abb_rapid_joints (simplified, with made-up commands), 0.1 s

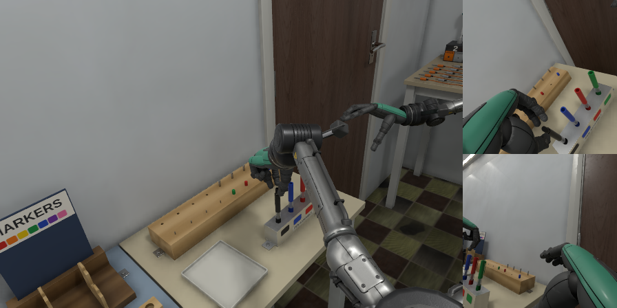R joints 29 69 -51 112 -151 -18 -119, 488 -127 141, 31 79 -53, 69 19 70, 96, tips 15 -12 123, 21 106 124, 4 106 125, -13 107 122, -28 104 102. L joints 39 67 -32 118 65 -62 18, 502 237 156, 6 -7 -100, -92 38 -8, 18, tips 15 -31 124, 24 -64 126, 6 -63 125, -10 -40 66, -22 -39 60. Torso joints 271. Base. Camera 114 709 610, 64 -57 -51, -70 -70 -10
T_ROB_R: MoveAbsJ [29.4,69.1,-51.3,111.8,-150.8,-17.9,-119.5], v10, fine, tool0;
T_ROB_R: g_MoveTo 96.0;
T_ROB_R: Set_thumb [15.0,-12.1,123.1];
T_ROB_R: Set_index [21.1,105.7,124.2];
T_ROB_R: Set_middle [4.0,106.4,125.3];
T_ROB_R: Set_ring [-12.5,106.7,121.6];
T_ROB_R: Set_little [-28.1,104.4,102.2];
T_ROB_L: MoveAbsJ [39.5,66.7,-31.7,117.6,64.8,-62.0,18.4], v10, fine, tool0;
T_ROB_L: g_MoveTo 17.6;
T_ROB_L: Set_thumb [14.6,-30.7,124.0];
T_ROB_L: Set_index [24.1,-63.6,125.6];
T_ROB_L: Set_middle [6.3,-63.0,125.3];
T_ROB_L: Set_ring [-9.7,-40.1,66.1];
T_ROB_L: Set_little [-21.7,-39.0,59.6];
Set_torso [271.2];
Set_base [0.0,0.0,0.0];

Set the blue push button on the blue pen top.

T_ROB_R: Set_thumb [14.9,-12.0,123.1];
T_ROB_R: Set_index [21.1,105.6,124.3];
T_ROB_R: Set_ring [-12.6,106.7,121.6];
T_ROB_L: MoveAbsJ [41.8,66.4,-30.8,117.8,66.5,-64.8,18.4], v100, fine, tool0;
T_ROB_L: g_MoveTo 17.5;
T_ROB_L: Set_thumb [14.6,-30.5,124.0];
T_ROB_L: Set_index [24.1,-63.7,125.6];
T_ROB_L: Set_middle [6.3,-63.1,125.2];
T_ROB_L: Set_ring [-9.8,-40.2,65.7];
T_ROB_L: Set_little [-21.5,-39.0,59.7];
Set_base [-0.1,0.0,0.0];
